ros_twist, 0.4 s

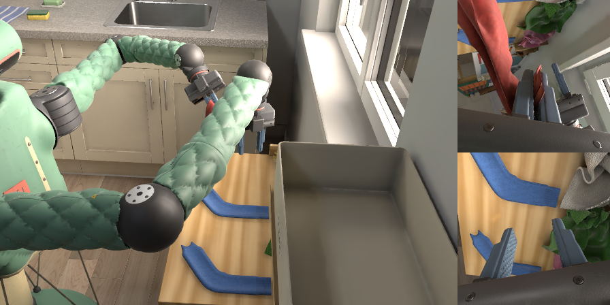R 656 289 227, 0 0 -100, 81 59 0, 44. L 531 399 249, 65 -55 -53, 76 40 52, 4. Camera 897 -750 933, -23 79 -56, 96 29 3

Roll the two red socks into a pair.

right_twist: {linear: {x: 0.000, y: 0.000, z: 0.000}, angular: {x: 0.00, y: 0.00, z: 0.00}}
right_gripper: {position: 0.044}
left_twist: {linear: {x: 0.044, y: 0.011, z: 0.023}, angular: {x: 0.60, y: -0.73, z: -0.35}}
left_gripper: {position: 0.000}
